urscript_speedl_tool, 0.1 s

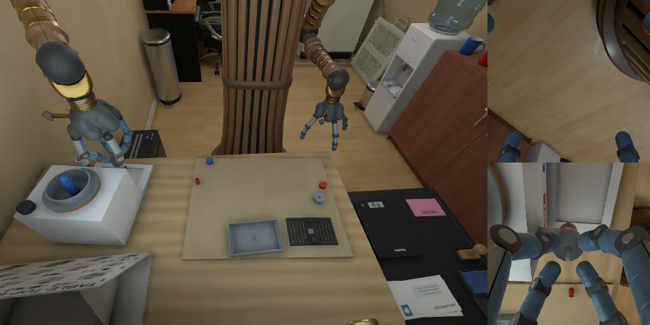R -381 530 476, 0 100 0, 68 0 73, 33, tips 0 -26 179, 27 0 179, 0 27 179, -27 0 179. L 422 740 841, 11 99 0, -97 10 -22, 195, tips 0 110 179, 110 0 179, 0 -110 179, -110 0 179. Base. Camera 1492, 3 76 65, 100 -4 0

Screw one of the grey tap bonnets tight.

speedl(in_tool([0.000, 0.001, 0.024, 0.01, 0.00, -0.06]), a=5) # right
rq_move(211) # right
set_thumb([0.000, 0.000, 0.000]) # right
set_index([0.000, 0.000, 0.000]) # right
set_middle([0.000, 0.000, 0.000]) # right
set_ring([0.000, 0.000, 0.000]) # right
speedl(in_tool([0.000, 0.000, 0.000, 0.00, 0.00, 0.00]), a=5) # left
rq_move(0) # left
set_thumb([0.000, 0.000, 0.000]) # left
set_index([0.000, 0.000, 0.000]) # left
set_middle([0.000, 0.000, 0.000]) # left
set_ring([0.000, 0.000, 0.000]) # left
set_base([0.000, 0.000, 0.00])
